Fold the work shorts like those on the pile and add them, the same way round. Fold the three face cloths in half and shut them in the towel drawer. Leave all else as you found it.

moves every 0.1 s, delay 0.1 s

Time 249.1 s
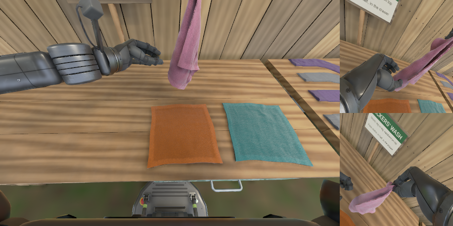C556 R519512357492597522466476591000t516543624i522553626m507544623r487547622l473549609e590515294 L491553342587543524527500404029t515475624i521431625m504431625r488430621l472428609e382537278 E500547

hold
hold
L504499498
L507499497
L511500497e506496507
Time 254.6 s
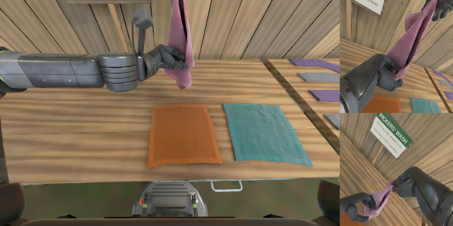C556 R507512350492597522466476591000t516543624i522553626m507544623r487547622l473549609e584513295 L511556341587543524527500404029t515475624i521431625m504431625r488430621l472428609e399536294 E500547

hold
hold
hold
hold
hold
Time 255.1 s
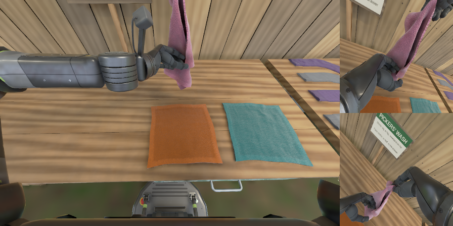C556 R507512350492597522466476591000t516543624i522553626m507544623r487547622l473549609e584513295 L511556341587543524527500404029t515475624i521431625m504431625r488430621l472428609e399536294 E500547

hold
hold
hold
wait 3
R500500497
R499503496
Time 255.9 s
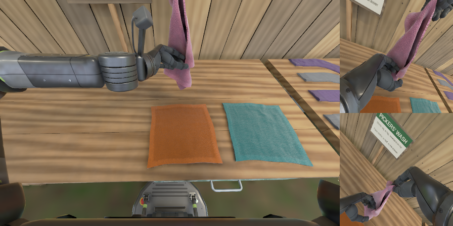C556 R507512350492597522466476591000t516543624i522553626m507544623r487547622l473549609e584513295 L511556341587543524527500404029t515475624i521431625m504431625r488430621l472428609e399536294 E500547

R498505494
R498507494
R498507493500501500500
R497507493
R497507493
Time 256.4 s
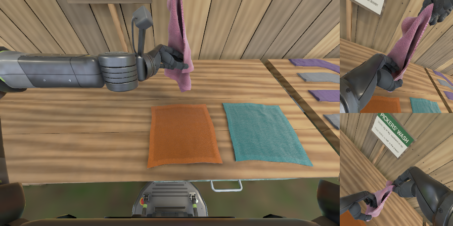C556 R506515348492597522466476591000t516543624i522553626m507544623r487547622l473549609e585514296 L511556341587543524527500404029t515475624i521431625m504431625r488430621l472428609e399536294 E500547

R497508493
R498507494
R499505494
R499504495
R499503496
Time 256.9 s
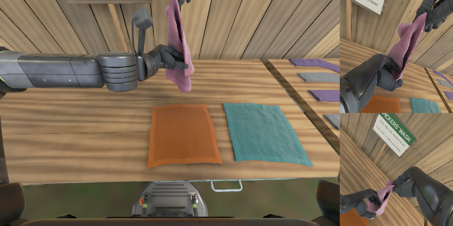C556 R505519345492597522466476591000t516543624i522553626m507544623r487547622l473549609e586515296 L511556341587543524527500404029t515475624i521431625m504431625r488430621l472428609e399536294 E500547

hold
hold
hold
hold
R500499498
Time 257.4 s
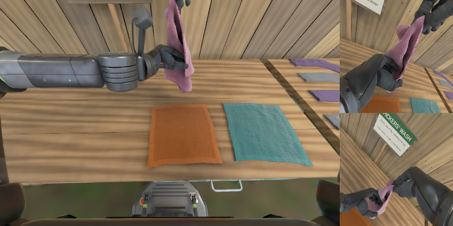C556 R505520345492597522466476591000t516543624i522553626m507544623r487547622l473549609e586516296 L511556341587543524527500404029t515475624i521431625m504431625r488430621l472428609e399536294 E500547

hold
hold
hold
hold
hold
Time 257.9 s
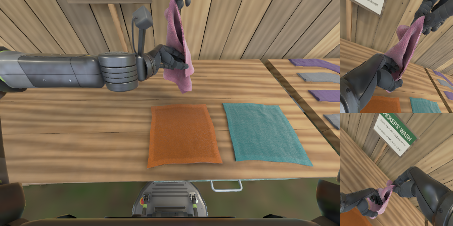C556 R505520345492597522466476591000t516543624i522553626m507544623r487547622l473549609e586516296 L511556341587543524527500404029t515475624i521431625m504431625r488430621l472428609e399536294 E500547

hold
hold
hold
hold
hold
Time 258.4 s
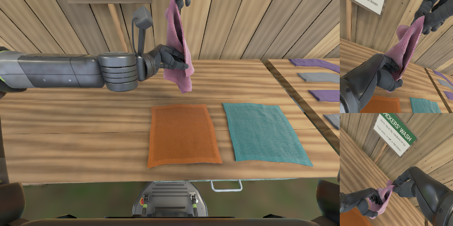C556 R505520345492597522466476591000t516543624i522553626m507544623r487547622l473549609e586516296 L511556341587543524527500404029t515475624i521431625m504431625r488430621l472428609e399536294 E500547

hold
hold
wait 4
L501500499500498500500t500498500i500502500m500502500r500503500l500503500
L502500499500495500500t501497500i500501500m500501500r500506500l500506500e506507506
L503501498500492499500t502484496i500508498m500504499e512514510
